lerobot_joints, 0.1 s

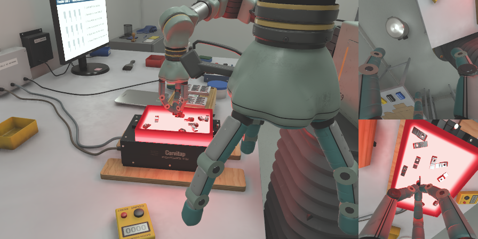R joints 110 29 -112 94 -101 92 134, 523 -146 171, 0 0 -100, 20 98 0, 0, tips 0 -7 147, 7 6 147, -6 3 146. L joints 135 65 -110 105 -117 135 -100, 398 390 326, 0 0 -100, 0 -100 0, 142, tips 0 82 147, 71 -41 147, -71 -41 147. Torso joints 311. Base. Camera 477 626 517, 4 -89 -45, -100 -5 2
{"right_j1.pos": 110.3, "right_j2.pos": 29.1, "right_j3.pos": -111.8, "right_j4.pos": 94.5, "right_j5.pos": -100.9, "right_j6.pos": 92.5, "right_j7.pos": 134.3, "right_grip.pos": 0, "right_thumb_x.pos": 0.0, "right_thumb_y.pos": -7.0, "right_thumb_z.pos": 146.6, "right_index_x.pos": 7.0, "right_index_y.pos": 6.1, "right_index_z.pos": 146.7, "right_middle_x.pos": -5.9, "right_middle_y.pos": 3.5, "right_middle_z.pos": 146.1, "left_j1.pos": 135.4, "left_j2.pos": 65.2, "left_j3.pos": -110.0, "left_j4.pos": 104.8, "left_j5.pos": -116.7, "left_j6.pos": 134.6, "left_j7.pos": -100.4, "left_grip.pos": 100, "left_thumb_x.pos": 0.0, "left_thumb_y.pos": 82.0, "left_thumb_z.pos": 146.6, "left_index_x.pos": 71.1, "left_index_y.pos": -41.1, "left_index_z.pos": 146.5, "left_middle_x.pos": -71.1, "left_middle_y.pos": -41.0, "left_middle_z.pos": 146.5, "t1.pos": 311.3, "forward.pos": 0.0, "left.pos": 0.0, "turn_left.pos": 0.0}

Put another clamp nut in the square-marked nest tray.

{"right_j1.pos": 110.5, "right_j2.pos": 29.0, "right_j3.pos": -111.7, "right_j4.pos": 94.2, "right_j5.pos": -100.7, "right_j6.pos": 92.8, "right_j7.pos": 134.0, "right_grip.pos": 0, "right_thumb_x.pos": 0.0, "right_thumb_y.pos": 3.4, "right_thumb_z.pos": 141.1, "right_index_x.pos": -5.6, "right_index_y.pos": -3.0, "right_index_z.pos": 138.4, "right_middle_x.pos": 7.2, "right_middle_y.pos": -4.0, "right_middle_z.pos": 137.3, "left_j1.pos": 135.4, "left_j2.pos": 65.2, "left_j3.pos": -110.0, "left_j4.pos": 104.8, "left_j5.pos": -116.7, "left_j6.pos": 134.6, "left_j7.pos": -100.4, "left_grip.pos": 100, "left_thumb_x.pos": 0.0, "left_thumb_y.pos": 82.0, "left_thumb_z.pos": 146.6, "left_index_x.pos": 71.1, "left_index_y.pos": -41.1, "left_index_z.pos": 146.5, "left_middle_x.pos": -71.1, "left_middle_y.pos": -41.0, "left_middle_z.pos": 146.5, "t1.pos": 311.3, "forward.pos": 0.1, "left.pos": 0.1, "turn_left.pos": 0.0}
